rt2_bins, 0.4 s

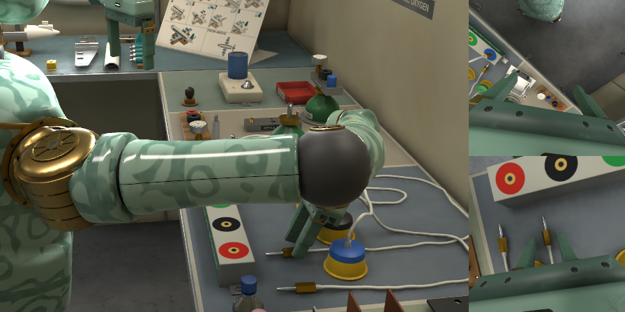R 470 -295 27, -32 20 -92, 53 85 0, 39. L 459 165 248, 0 0 -100, 0 100 0, 110. Base. Camera -196 -869 590, 61 67 -42, 74 -67 2

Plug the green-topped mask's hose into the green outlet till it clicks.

0 128 128 120 128 128 128 164 128 128 128 128 128 128 0 128 128 128
